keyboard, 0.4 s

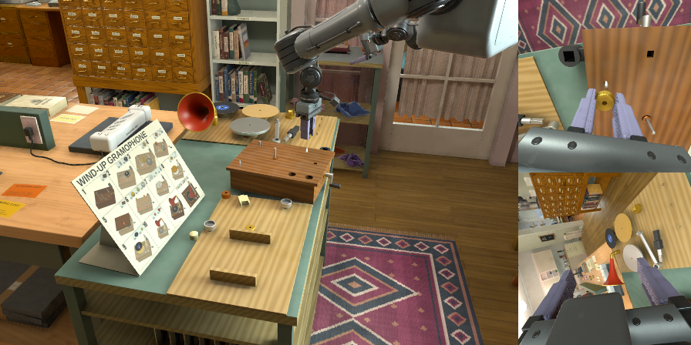R 330 408 1674, -63 47 61, 39 88 -27, 94. L 164 642 1430, -1 100 0, -55 -1 -83, 27. Base. Camera 798, 0 49 87, 100 1 0

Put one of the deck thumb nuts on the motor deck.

L> f21 s2 x27
